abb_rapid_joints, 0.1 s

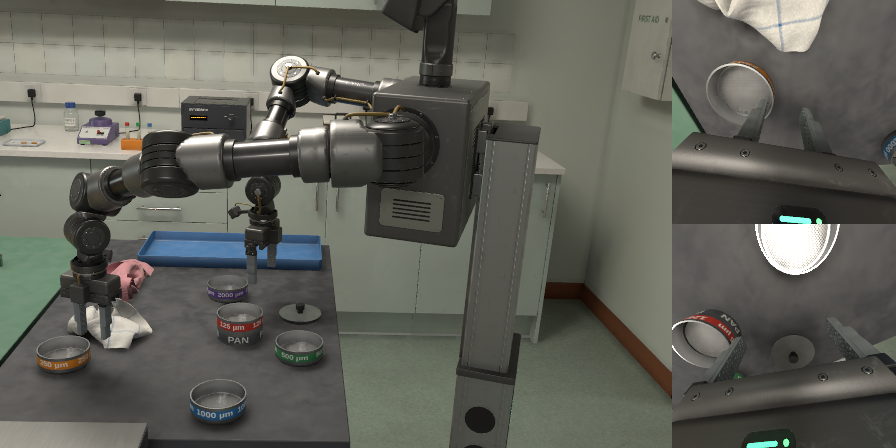R joints 99 5 -131 107 -50 -2 -172, 448 -93 104, 0 0 -100, 0 -100 0, 110. L joints 86 17 -122 48 -62 18 36, 653 294 82, 0 0 -100, -100 1 0, 44. Torso joints 878. Base. Camera -168 1400 743, 27 -92 -30, -96 -29 5
T_ROB_R: MoveAbsJ [98.8,5.3,-130.5,106.7,-49.6,-2.1,-172.5], vmax, fine, tool0;
T_ROB_R: g_MoveTo 110.0;
T_ROB_L: MoveAbsJ [85.7,17.0,-121.9,47.9,-61.6,18.4,36.2], vmax, fine, tool0;
T_ROB_L: g_MoveTo 44.5;
Set_torso [878.5];
Set_base [0.0,0.0,0.0];

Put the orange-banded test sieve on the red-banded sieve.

T_ROB_R: MoveAbsJ [98.8,5.2,-130.5,106.8,-49.6,-2.1,-172.4], vmax, fine, tool0;
T_ROB_L: MoveAbsJ [84.3,14.4,-124.3,39.5,-61.0,22.7,33.3], vmax, fine, tool0;
Set_base [0.2,0.0,0.0];
